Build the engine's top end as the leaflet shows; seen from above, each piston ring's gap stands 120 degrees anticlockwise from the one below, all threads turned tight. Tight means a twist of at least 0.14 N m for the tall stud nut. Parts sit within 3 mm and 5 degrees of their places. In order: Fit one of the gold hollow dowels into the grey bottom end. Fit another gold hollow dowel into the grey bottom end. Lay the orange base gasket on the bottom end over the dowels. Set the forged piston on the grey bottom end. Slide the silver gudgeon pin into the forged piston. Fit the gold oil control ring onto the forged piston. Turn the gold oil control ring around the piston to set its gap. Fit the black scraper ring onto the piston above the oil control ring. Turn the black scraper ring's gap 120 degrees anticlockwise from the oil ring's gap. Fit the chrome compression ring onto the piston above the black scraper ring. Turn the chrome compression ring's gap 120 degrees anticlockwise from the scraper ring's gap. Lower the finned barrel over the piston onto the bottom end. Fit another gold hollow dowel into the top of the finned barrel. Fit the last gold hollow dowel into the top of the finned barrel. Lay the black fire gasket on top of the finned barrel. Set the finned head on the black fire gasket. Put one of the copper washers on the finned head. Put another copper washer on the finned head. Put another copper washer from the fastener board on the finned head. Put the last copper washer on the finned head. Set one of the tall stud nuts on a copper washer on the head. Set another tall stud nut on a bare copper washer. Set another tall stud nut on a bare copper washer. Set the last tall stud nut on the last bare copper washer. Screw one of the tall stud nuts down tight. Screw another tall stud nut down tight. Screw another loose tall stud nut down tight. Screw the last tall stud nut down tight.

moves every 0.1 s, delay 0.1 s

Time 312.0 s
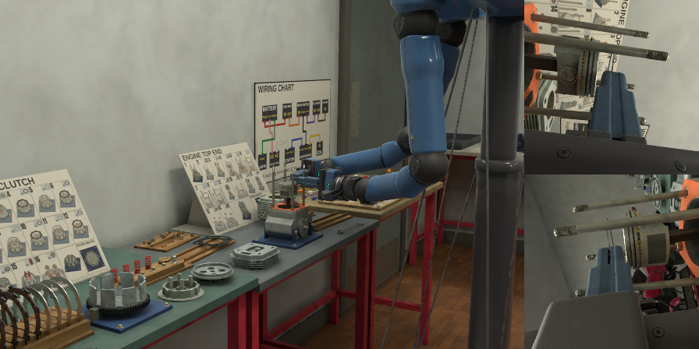C509 R523588783445498416496600501001e621559798 L525588770415495552505400500000e604561671

L500500500
hold
R499499500500501500500 L500499501500500500510
R499498498500506499500 L502498501500498499500
R500496496500511497500 L504498501500495498500
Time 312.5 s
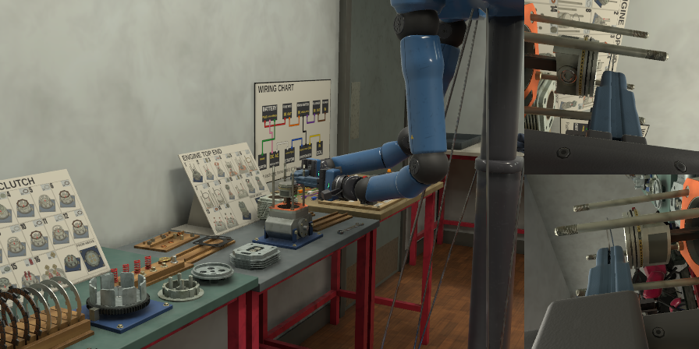C509 R522588783445498417496600501001e621559797 L525588770415496552505400500000e604561671

R501496495499513497500 L504496502500493497500
R501496496499511498500 L502496504500492497500
R500497498500507499500 L498497505500494498500
L496499504500497499500
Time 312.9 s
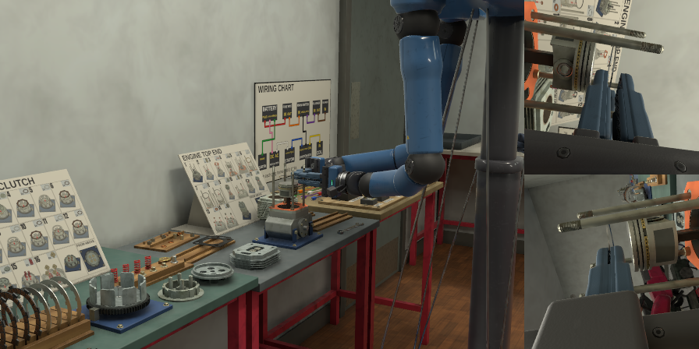C509 R523586781432500427500600501001e632562791 L527586771410499544501400500010e601561673

L497500502500499499500
hold
hold
hold
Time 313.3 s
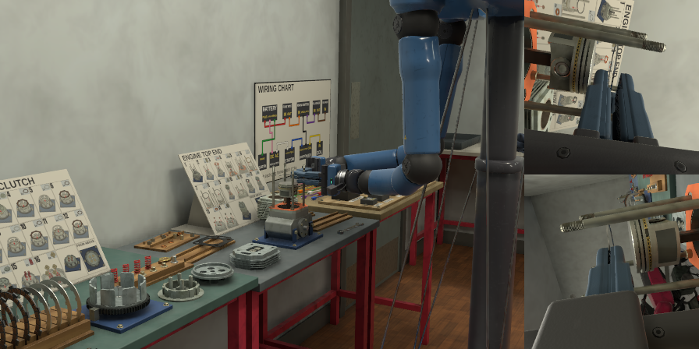C509 R522586781430501429500600501001e633562790 L526586772409500541500400500010e601562675

R501500500
hold
hold
hold
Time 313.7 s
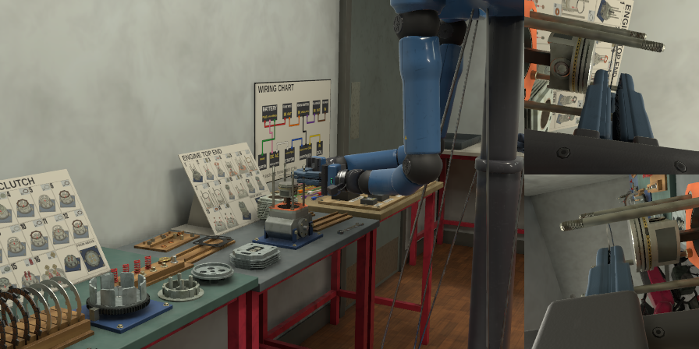C509 R523586781430501429500600501001e633562790 L526586772409500541500400500010e601562675

R501500500
R501500500
hold
hold
L498500501500500500503
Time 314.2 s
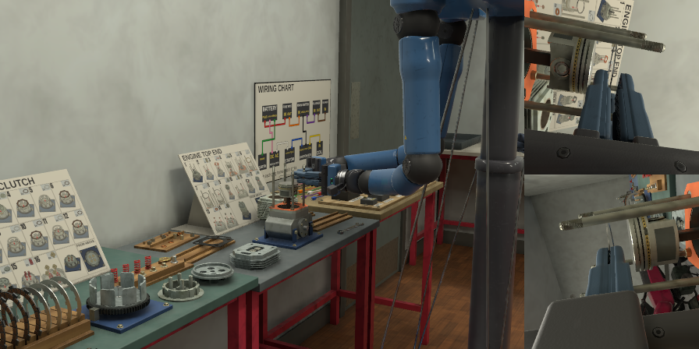C509 R523586781430501429500600501001e633562790 L526586772409500541500400500010e601562675

L497500501
L497500501
L498500501
L499500500500500500495
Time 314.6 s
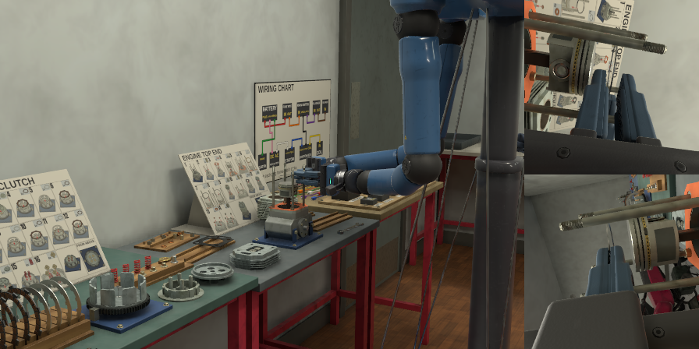C509 R523586781430501429500600501001e633562790 L525586772409500541500400500013e601562675

hold
hold
hold
hold
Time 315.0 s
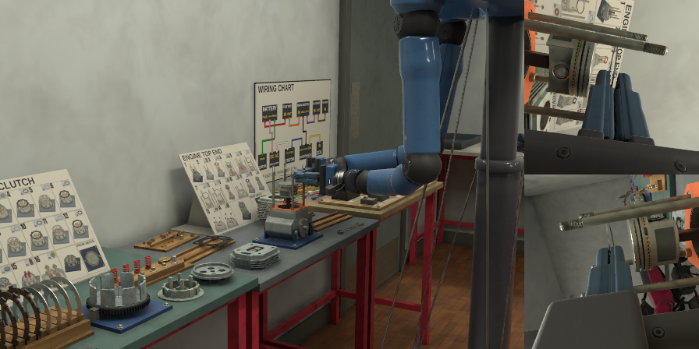C509 R523586781430501429500600501001e633562790 L524586772409500541500400500006e601562675

hold
L501499500
L502499500
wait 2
L500500499
hold
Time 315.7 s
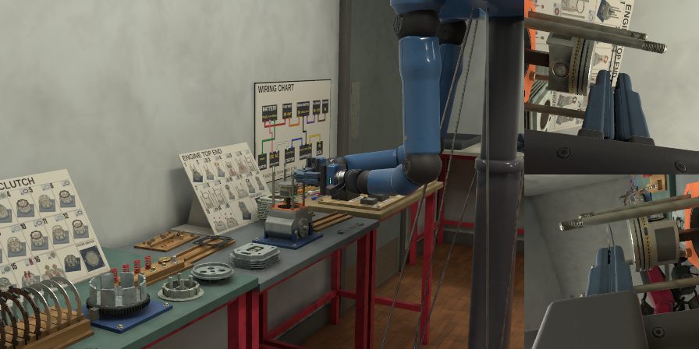C509 R523586781430501429500600501001e633562790 L525586772409500541500400500006e601562675

hold
hold
L500500500500500500494
hold
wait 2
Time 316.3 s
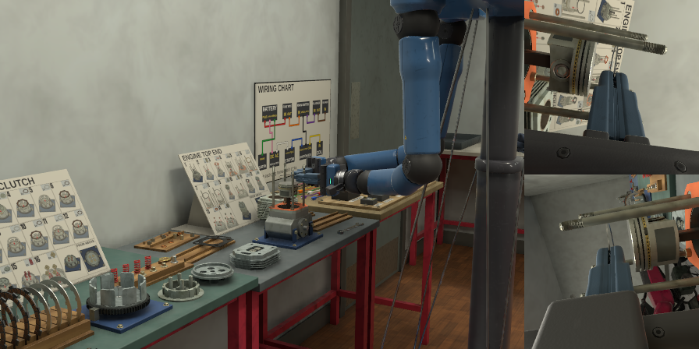C509 R523586781430501429500600501001e633562790 L525586772409500541500400500001e601562675

hold
hold
L500499500500500500510
L500499500500500500507
R500500500
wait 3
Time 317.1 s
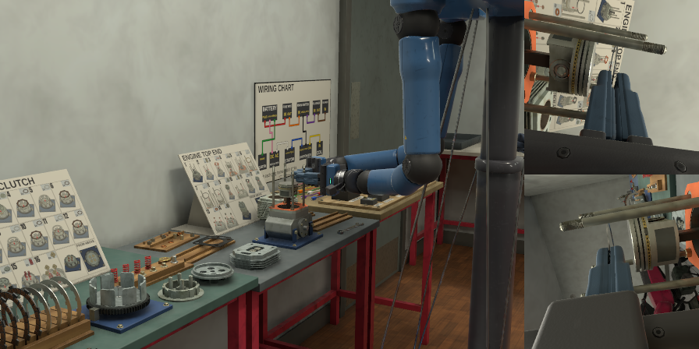C509 R523586781430501429500600501001e633562790 L525586772409500541500400500005e601562675

hold
hold
L500500501
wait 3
L500500499500500500495
hold
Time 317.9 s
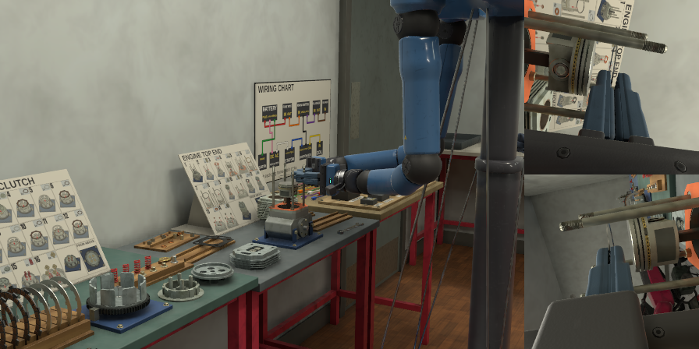C509 R523586781430501429500600501001e633562790 L525586773409500541500400500005e601562675

hold
hold
hold
hold
hold
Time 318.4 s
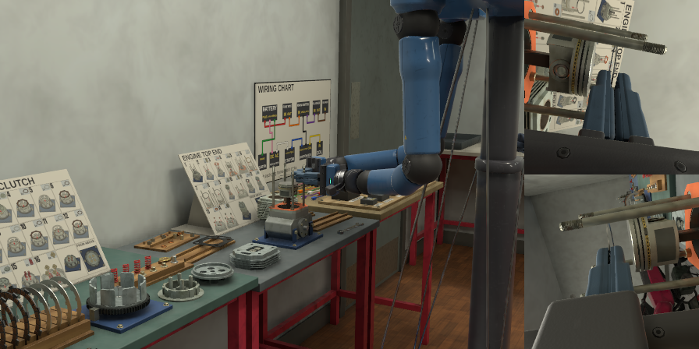C509 R523586781430501429500600501001e633562790 L525586772409500541500400500002e601562675

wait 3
L500499500500500500510
L500499500500500500507
hold
hold
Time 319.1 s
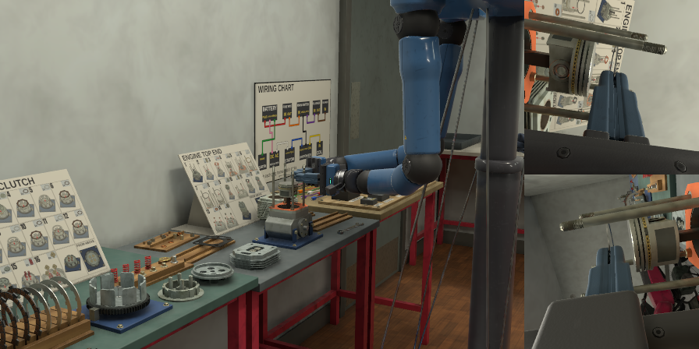C509 R523586781430501429500600501001e633562790 L525586772409500541500400500001e601562675

hold
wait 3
L499500501
hold
hold
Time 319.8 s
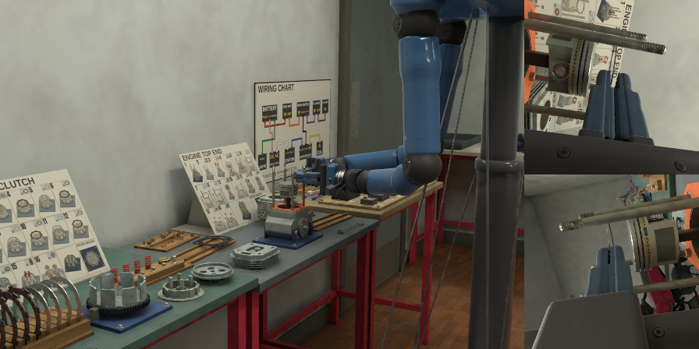C509 R523586781430501429500600501001e633562790 L525586772409500541500400500005e601562675

hold
L501500499
hold
hold
hold
